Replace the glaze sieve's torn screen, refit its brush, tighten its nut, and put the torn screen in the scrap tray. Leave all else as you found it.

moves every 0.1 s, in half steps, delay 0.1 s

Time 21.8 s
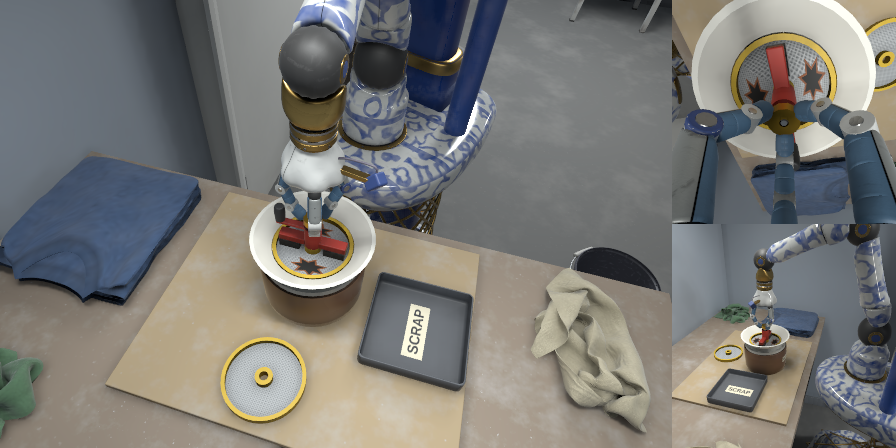C549 R499627361500600500424500435023t500481646i516509646m483511645e521536434

R502498501500378500500
R500498503500378500500
R499498502500378500500
R499498502500378500500
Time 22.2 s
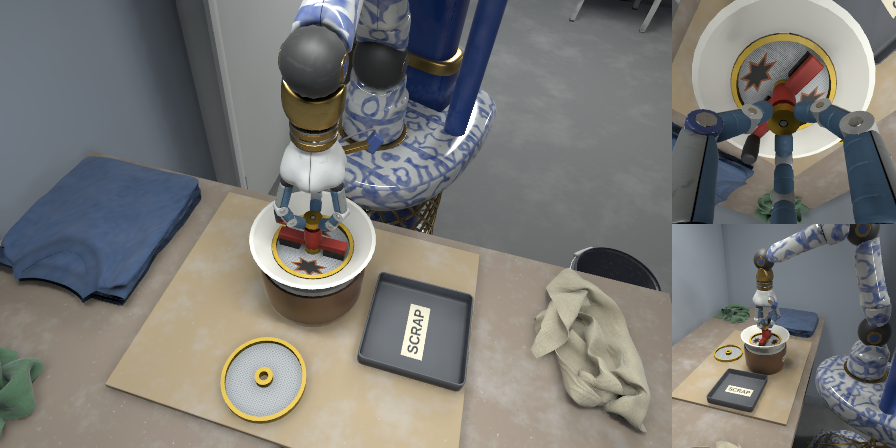C549 R499627361500600500491500400023t500481646i516509646m482510646e520536435

R499498502500380500500
R499498502500378500500
R499498502500378500500
R500498500500378500500
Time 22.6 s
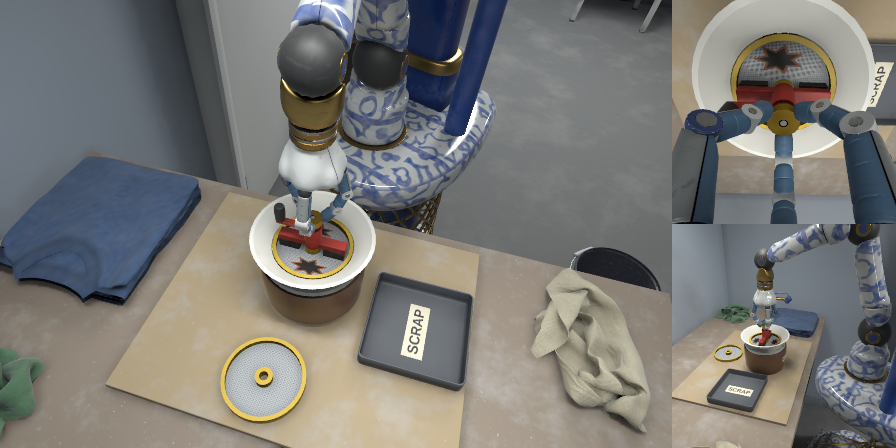C549 R499627361500600500579500439023t500481646i515509646m482510646e519536435

R500498500500380500500
R500498500500380500500
R500498500500378500500
R500498500500378500500
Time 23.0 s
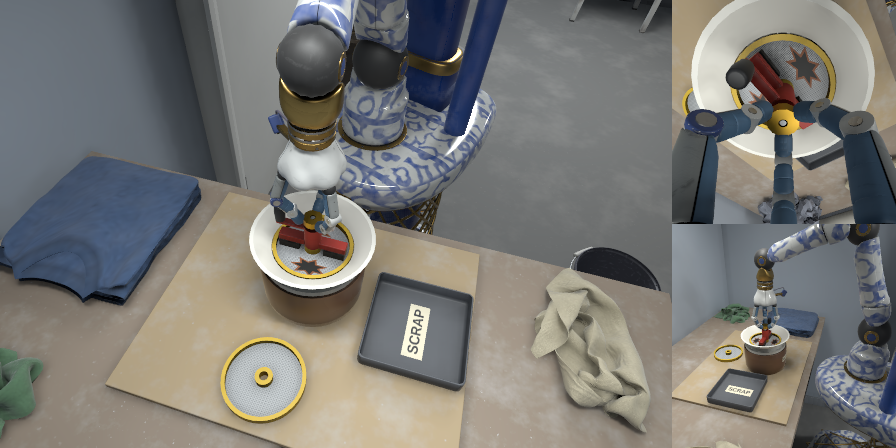C549 R499627361500600500598500522023t500480646i515509646m482510646e517536435

R500498500500380500500
R500498500500386500500
R502498501500428500500
R502498501500472500500
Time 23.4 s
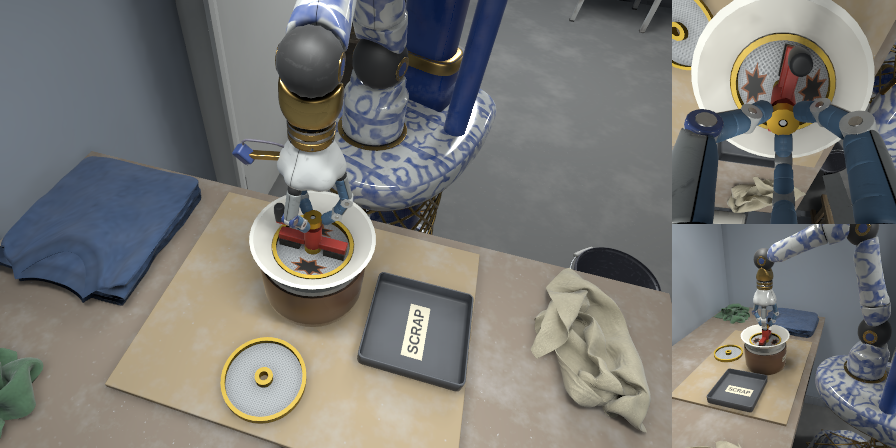C549 R499627361500600500546500589023t500480646i515509646m482510646e516537435

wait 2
Rt500511495i487494493m513492493
R502496501t500504498i495498498m505497498
R502494501t500499500i501500500m499500500
R502494501500502500500t500499500i501501500m499501500
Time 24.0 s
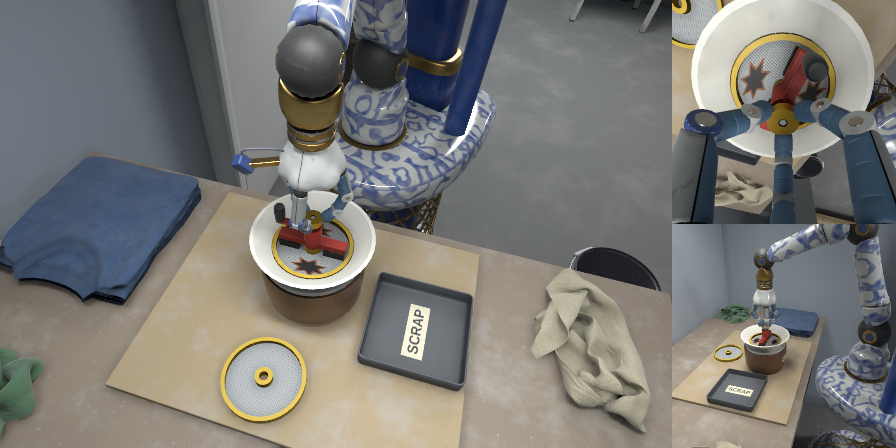C549 R499627361500600500534500594024t500480646i516509646m482510646e515537436

R502492501500510500500t500499500i501501500m498501500
R500494500500522500500t500499500i501501500m498501500
R500496500500546500500
R500498500500570500500t500499499i501501499
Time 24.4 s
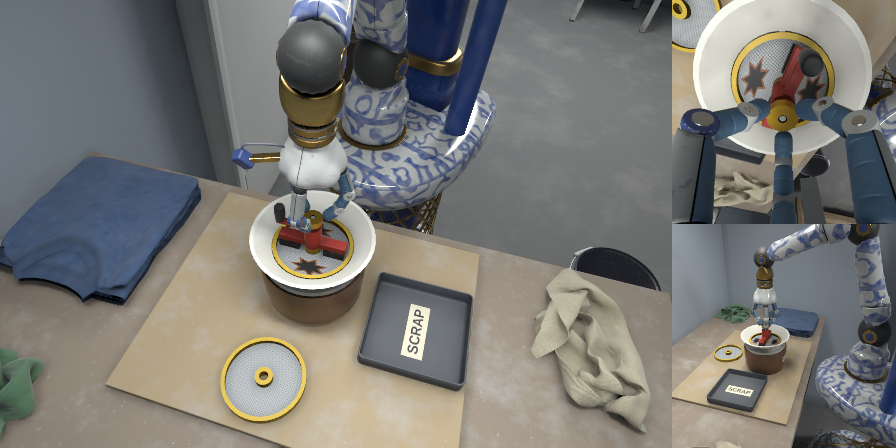C549 R499626361500600500541500591028t500477646i518510646m480511646e516536436

R502500501500596500500
R499500502500612500500t500499500i502502500
R500500500500618500500t500499501i503502501m499501501
R502500501500622500500t500499501m499501500
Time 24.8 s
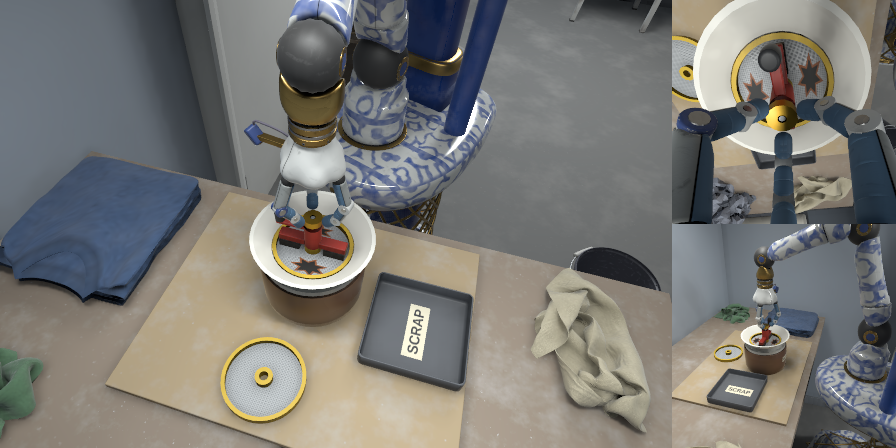C549 R499626361500600500588500547031t500476646i519511646m479511646e517536436

R502500501500622500500
R500498500500620500500t500499500
R501500498500620500500m500501500
R501500498500620500500
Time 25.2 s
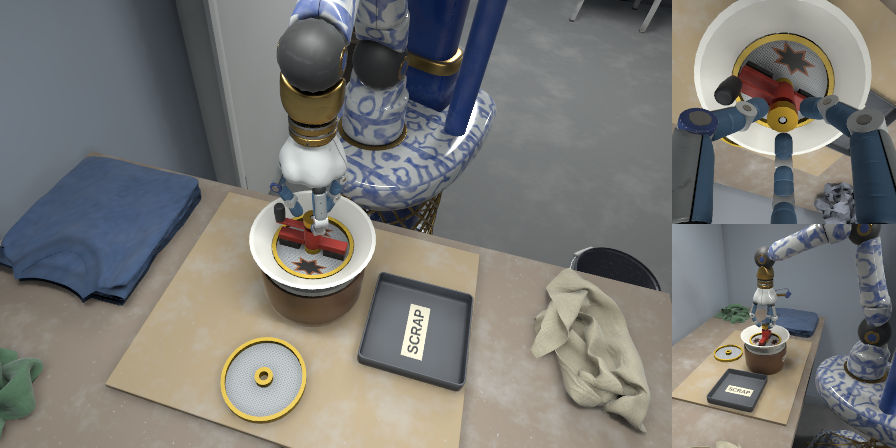C549 R499626361500600500592500461034t500475647i521512646m478512646e518536436

R500500500500622500500
R500498500500622500500
R500500500500620500500
R500500500500622500500
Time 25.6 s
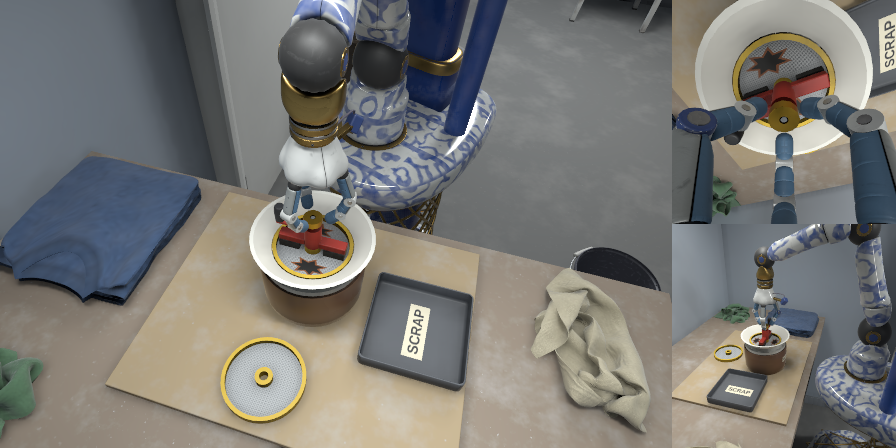C549 R499626361500600500528500404034t500475647i521512646m478513646e520536435

R498500499500622500500
R500498497500620500500
R500500500500622500500
R499500502500622500500
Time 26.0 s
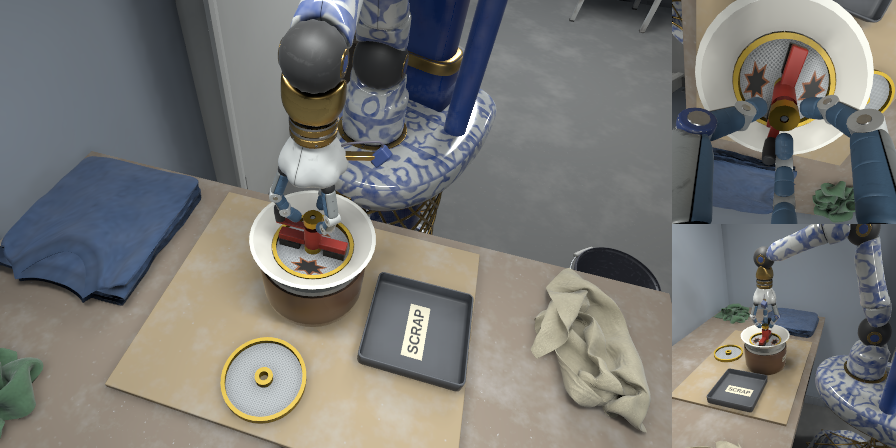C549 R499626361500600500443500418034t500475647i521512646m479513646e520536435

R500500500500620500500
R498498499500620500500
R498498499499622502500
R500500500499622502500
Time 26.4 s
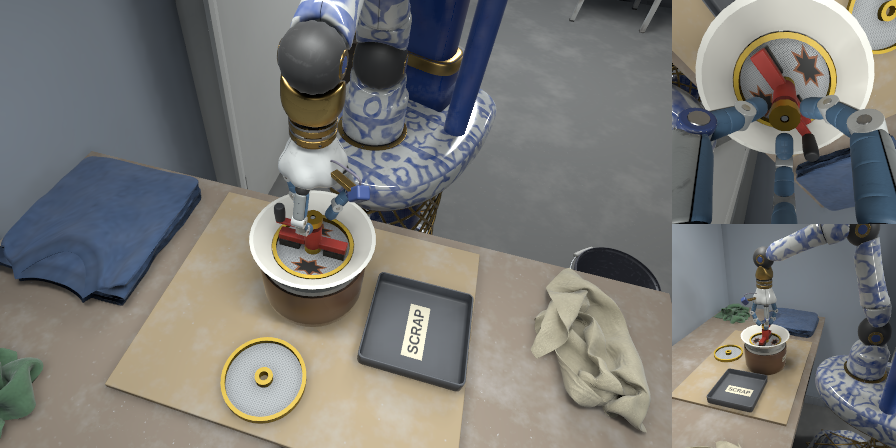C549 R499626361500600501400500492034t500475647i521512646m479513646e521536434

R499500502500622500500
R499500502500620500500
R499500502499620502500
R500500500499620502500
